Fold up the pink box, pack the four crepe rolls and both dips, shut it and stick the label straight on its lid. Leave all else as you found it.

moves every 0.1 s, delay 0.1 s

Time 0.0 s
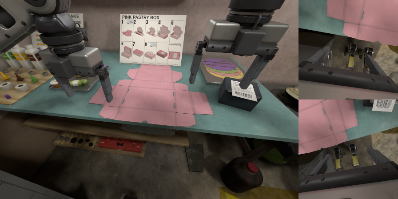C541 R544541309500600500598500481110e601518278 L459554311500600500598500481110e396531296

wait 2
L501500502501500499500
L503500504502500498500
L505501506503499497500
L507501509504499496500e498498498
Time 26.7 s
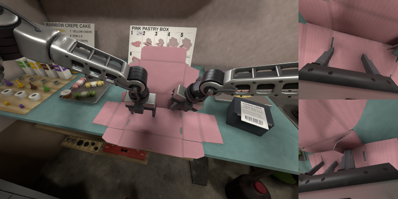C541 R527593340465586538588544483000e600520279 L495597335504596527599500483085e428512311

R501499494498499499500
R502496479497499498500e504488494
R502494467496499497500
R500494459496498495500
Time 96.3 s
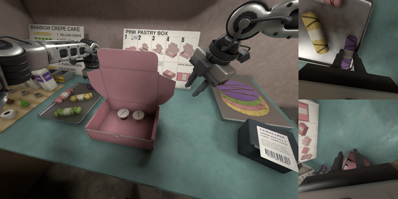C541 R538561329478595522543529415032e603501269 L427594381483598503517500599030e419527310

hold
hold
hold
L500486500
L499470498500501500500
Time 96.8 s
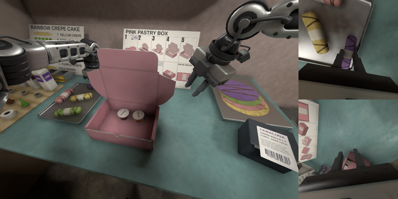C541 R538561329478595522543529415032e603501269 L427594381483598503517500599028e419527310

L498457489499508499500
L497453477499516499500
L494464463499523499500
L493479453498528498500e452488463
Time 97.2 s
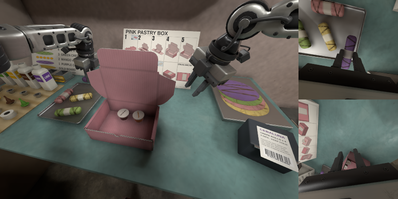C541 R538561329478595522543529415032e603501269 L426576374485599506533500594028e406517301

L492491445497531498500e451497456
L491497440497535498500e453507453
L490500437497535497500e457516450
L491501436497533497500e463522449
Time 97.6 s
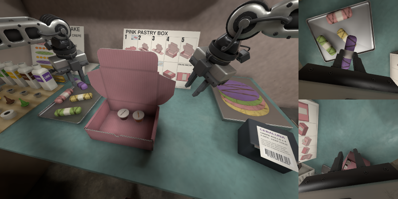C541 R538561329478595522543529415032e603501269 L423572353490599509569501572028e390517287

L499501442498528498500
L509501450498522499500
L528501464499518500500
L549501479501516500500
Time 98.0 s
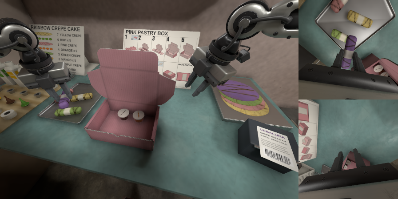C541 R538561329478595522543529415032e603501269 L422572328497599510593499537028e378526268

L561501487502517500500
L563501488502519500500e523474535
L563501488502519500500e528472537
L563501489502519500500e535474539
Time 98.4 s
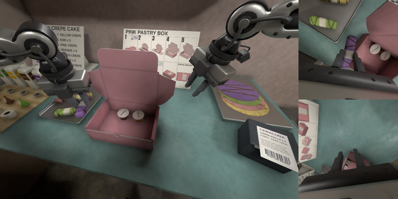C541 R538561329479595522543529415032e603501269 L446572320499599513599500511028e384519278

L563501489502518500500e541477539
L563500488502515499500e547479537
L561500489501510499500e551482534
L558501490500505499500e554485530
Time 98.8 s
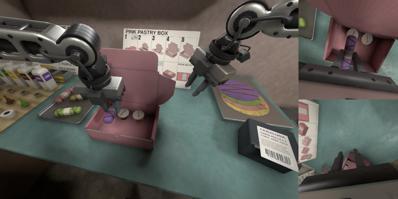C541 R538561329479595522543529415032e603500269 L477572314502599517599500484028e408506299

L549501492
L538500494
L523500496500500499500
L509500498
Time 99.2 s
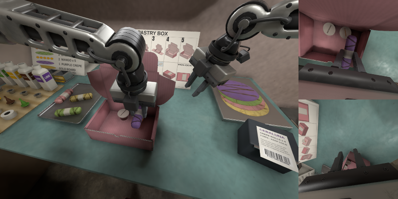C541 R538561329479595522543529415032e603501269 L495573311503599517598500481028e422504305

hold
hold
L500515500
L500530500
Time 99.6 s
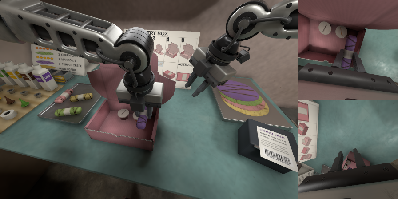C541 R538561329479595522543529415032e603501269 L497573311504598517598500481028e425505307

L500538500
L500538500e507516508
L500532499e508512506
L500524500
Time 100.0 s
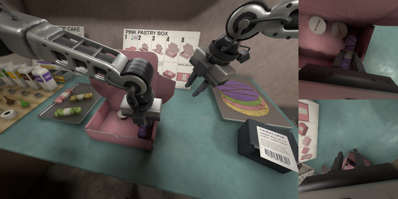C541 R538561329479595522543529415032e603501269 L497588311503599517598500481028e427511309

L500513500
L500503500501500500511
hold
hold
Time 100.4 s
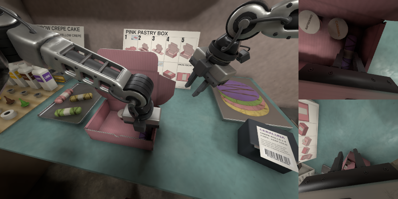C541 R538561329479595522543529415032e603501269 L497595311504598517598500481031e429513311

hold
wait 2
L500486500
L499470501
L494457501
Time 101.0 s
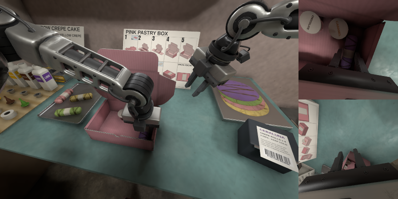C541 R538561329478595522543529415032e603501269 L497592311503598518598500481039e428512310

L485453503499499500500
L466465508499498500500
L449483512499496500500e447502473
L440494513498491500500e445509468
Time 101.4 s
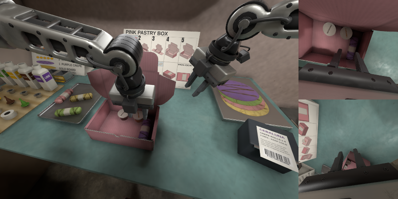C541 R538561329478595522543529415032e603501269 L486573313504598517599499483039e410506300

L438498514497486500500
L438500514497482501500
L437501514497479501500
L438500514496478500500
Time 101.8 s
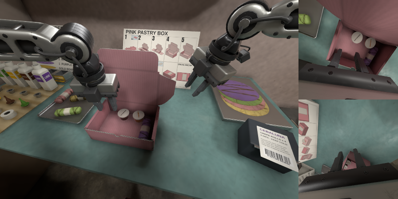C541 R538561329478595522543529415032e603501269 L459572319501599513600499505039e389515285

L438500514496478500500
L437500515496479501500
L438501515497481501500
L445502514498481500500
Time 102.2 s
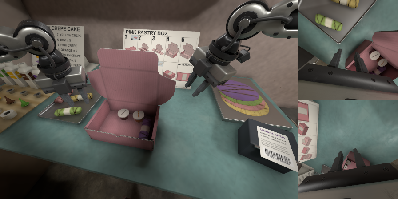C541 R538561329478595522543529415032e603501269 L432572326499600507593499536039e379524271

L454504513498479500500
L468508512498471500500
L480511511499462500506e500498499
L488512509499455499500
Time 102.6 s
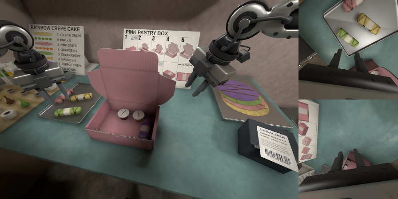C541 R538561329478595522543529415032e603501269 L415574331498600503572499569043e378527268

L492512508500452498506
L495513506499453498500
L498512504499457499514
L500509503499468499500
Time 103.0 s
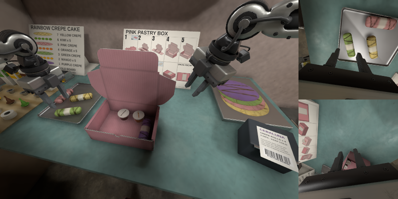C541 R538561329479595522543529415032e603501269 L412580334499600500510500600064e378527270

L500505502500479499500
L500502501500489500500
L500501500
hold
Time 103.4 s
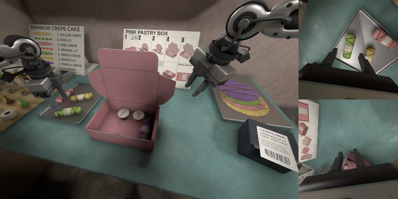C541 R538561329479595522543529415032e603501269 L412582334500600500482500598065e379527270

hold
hold
L500513501
L501526502500499500497
L501530501500499500509
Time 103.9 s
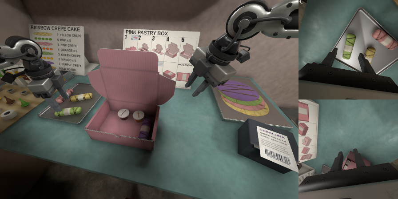C541 R538561329478595522543529415032e603501269 L412586335500600500482500598064e379528271

L501525500501499500497
L500514500
L500504500500500499497
hold
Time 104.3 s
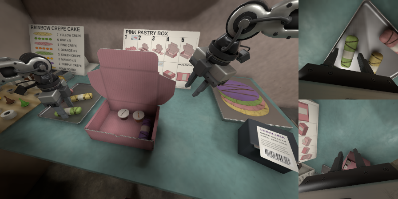C541 R538561329479595522543529415032e603501269 L412595335500600500481500598059e379529272

L500500500500500500497
hold
L500500500500500500497
hold
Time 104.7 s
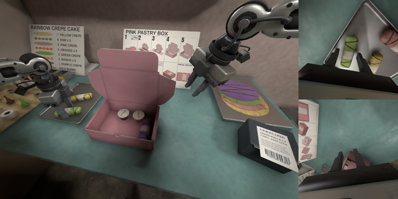C541 R538561329478595522543529415032e603501269 L412595335500600500481500598050e379529272

L500499500500500500497
hold
L500500500500500500497
hold
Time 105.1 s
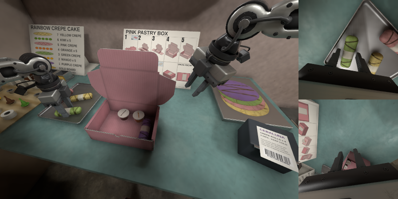C541 R538561329478595522543529415032e603501269 L412595335500600500481500598044e379529272

L500500500500500500497
hold
L500500500500500500497
hold
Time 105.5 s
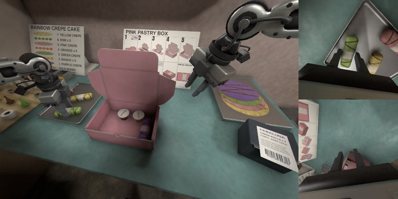C541 R538561329478595522543529415032e603501269 L412595335500600500481500598041e379529272

L500500500500500500497
hold
L500500500500500500497
hold
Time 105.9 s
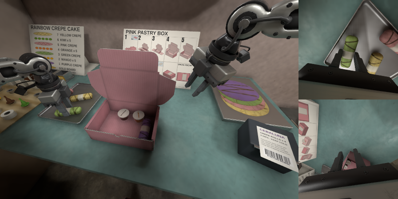C541 R538561329478595522543529415032e603501269 L412595335500600500481500598035e379529272

L500500500500500500497
hold
hold
L500501500500500500497
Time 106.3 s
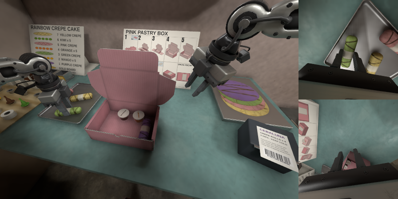C541 R538561329478595522543529415032e603501269 L412594335500600500481500598030e379529272

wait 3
L500495500
L500489500500503500500
L501484500500514500500
L501480500500527500500
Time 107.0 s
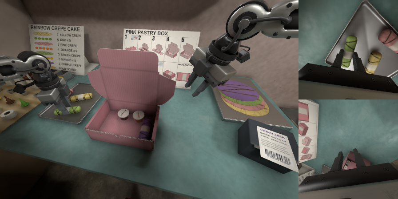C541 R538561329479595522543529415032e603501269 L412592335500600500483500599029e379529271

L501476500500539500500
L501474498500546500500e500494498
L504472495500548500500e500493498
L507472493500547500500
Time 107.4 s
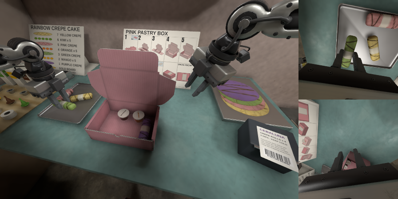C541 R538561329478595522543529415032e603501269 L412582334500600500537500593029e379527271

L512479488500543500500
L519486484500537500500
L535493483500533500500
L552498484500531500500
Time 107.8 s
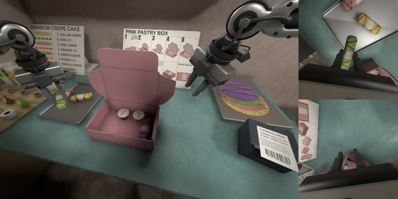C541 R538561329478595522543529415032e603501269 L418573329500600500586500552029e378526269

L560501484500534501500e515481525
L560501485500536500500
L556501486499530500500
L551501487499522499500
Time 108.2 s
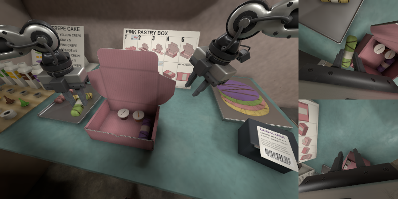C541 R538561329479595522543529415032e603500269 L442572322499600501600501502029e384519279

L540501490500512499500
L528500493
L515500496
L505500499
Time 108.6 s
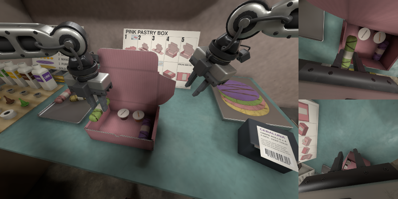C541 R538561329479595522543529415032e603500269 L460573318500600500598501481029e394514290

L501500500
hold
L500502500
L500514501e502501502
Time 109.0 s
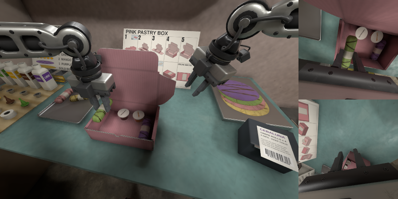C541 R538561329478595522543529415032e603500269 L461573317500600500598500481029e394514291

L500528501
L500536501
L500539500
L500533500
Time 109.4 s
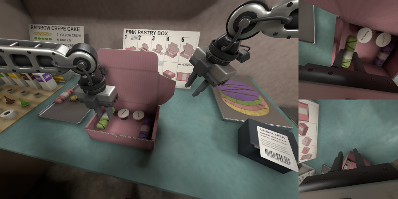C541 R538561329479595522543529415032e603501269 L461586318500600500598500481029e395517292

L500524500
L500512501
L500503500500501500510
hold
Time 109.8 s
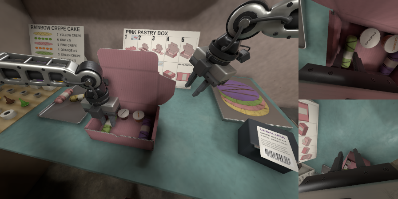C541 R538561329478595522543529415032e603501269 L461594318500600500598500481029e396521294

L500500500500500500500
hold
L500500500
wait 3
L500485500
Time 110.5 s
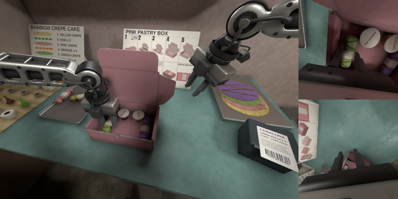C541 R538561329478595522543529415032e603501269 L461594318500600500598500481039e396521294

L499469500e498486494
L494458502500497500500
L484455504500493500500
L466466509500485500500
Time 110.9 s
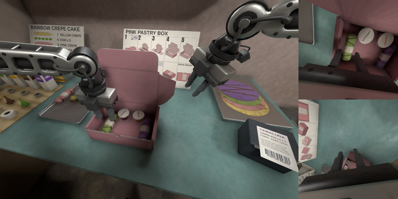C541 R538561329478595522543529415032e603501269 L460583318500600500598500483039e394517291

L450481513500476500500
L442492515499470500500
L440497516499467500500
L439499516500469501500
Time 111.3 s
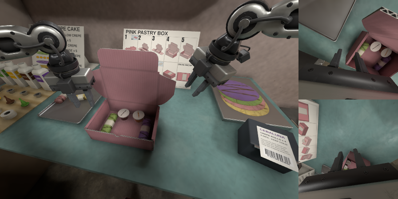C541 R538561329478595522543529415032e603501269 L438572324501600500598499522039e382522276

L442500518500472501500
L462503529500471501500e500496499
L483505540500467501503e512486521
L493505545500461502500
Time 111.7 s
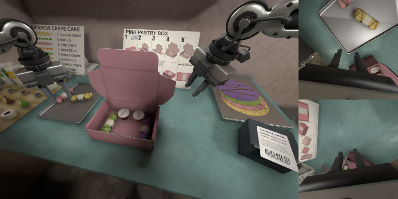C541 R538561329479595522543529415032e603501269 L418573335501600500578499562040e381522275

L495508544500455501506
L496511540501452501500
L497513534501451501507
L499516526501455500500e516497520
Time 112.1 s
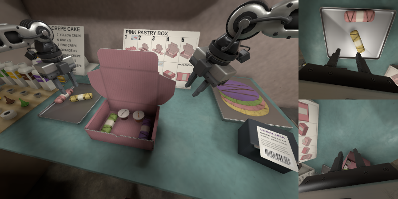C541 R538561329479595522543529415032e603501269 L416575351500600499530501595048e388520284

L500517518501462500510
L500512510501475501500
L500507504500488501500
L500502501500495500500
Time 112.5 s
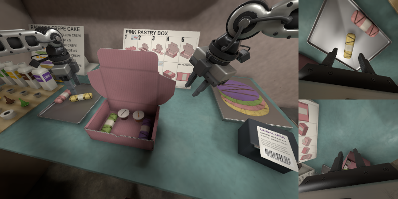C541 R538561329479595522543529415032e603501269 L415581359500600500475500597065e393519290

hold
hold
hold
L500514501
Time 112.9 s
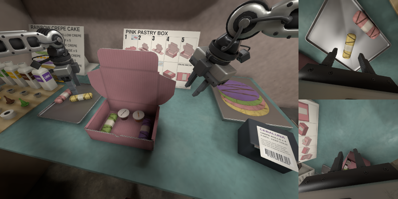C541 R538561329478595522543529415032e603501269 L415582359500600500471500596065e393520291

L500527501500500500497
L500530501500500500509
L501524501501500500497
L501514500
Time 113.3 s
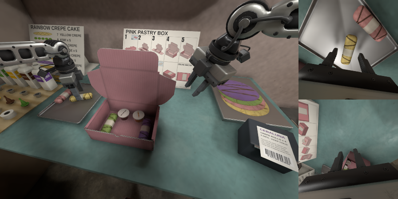C541 R538561329478595522543529415032e603501269 L415593359500600500471500596061e393524292

L500505499500500500500
L499500499500500500497
L500500500
L500500500500500500497
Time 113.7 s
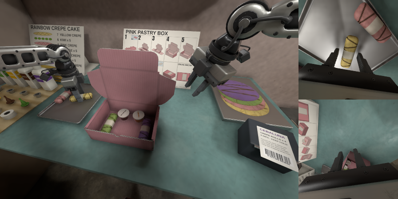C541 R538561329478595522543529415032e603501269 L415594359500600500471500596056e393524292

L500500500
L500500500500500500497
hold
L500500500500500500497
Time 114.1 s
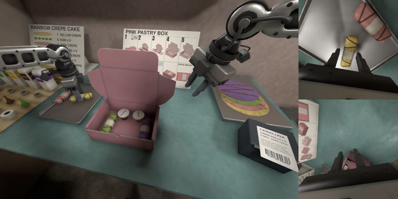C541 R538561329478595522543529415032e603501269 L415595359500600500471500596050e393524292

hold
L500500500500500500497
hold
L500500500500500500497
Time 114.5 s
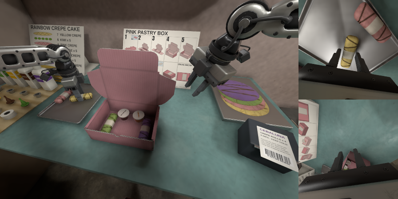C541 R538561329478595522543529415032e603501269 L415595359500600500471500596044e393524292

hold
L500500500500500500497
hold
L500500500500500500497
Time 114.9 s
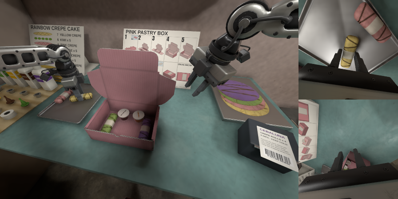C541 R538561329478595522543529415032e603501269 L415595359500600500471500596038e393524292

hold
L500500500500500500497
hold
hold
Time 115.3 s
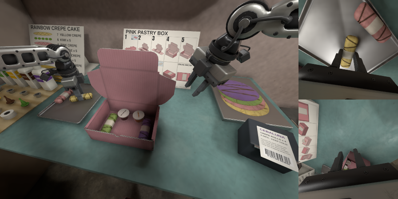C541 R538561329478595522543529415032e603501269 L415595359500600500471500596033e393524292

L500500500500500500497
hold
hold
hold
L500485500500501500497
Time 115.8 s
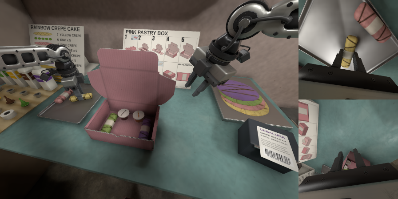C541 R538561329478595522543529415032e603501269 L415594359500600500471500596030e393524292

L500469498500503500496
L501457489501507500500
L502455476501511500500e484487477
L504464460502514501500
